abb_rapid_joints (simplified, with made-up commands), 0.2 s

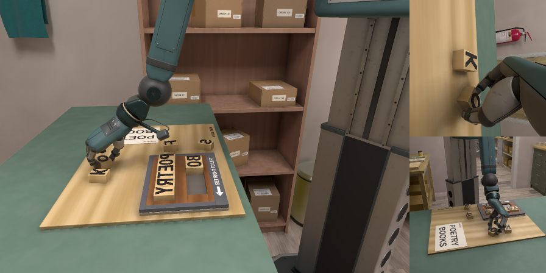R joints 30 86 76 -30 -46, 602 -330 29, 5 -53 -85, 100 9 0, 17, tips 15 23 124, 15 66 126, 7 44 67. Torso joints 931. Base. Camera 734 325 359, -52 -76 -39, -82 57 0
MoveAbsJ [30.1,86.2,76.0,-29.6,-46.2], v10, fine, tool0;
g_MoveTo 17.3;
Set_thumb [15.1,22.5,124.2];
Set_index [15.3,65.9,125.9];
Set_middle [6.8,43.7,67.1];
Set_torso [930.6];
Set_base [0.0,0.0,0.0];

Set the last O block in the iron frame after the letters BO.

MoveAbsJ [30.1,85.1,77.1,-29.7,-46.2], v30, fine, tool0;
g_MoveTo 30.4;
Set_thumb [15.1,12.6,124.2];
Set_index [15.3,78.9,125.9];
Set_middle [6.8,43.7,69.1];
Set_base [0.1,0.0,0.0];
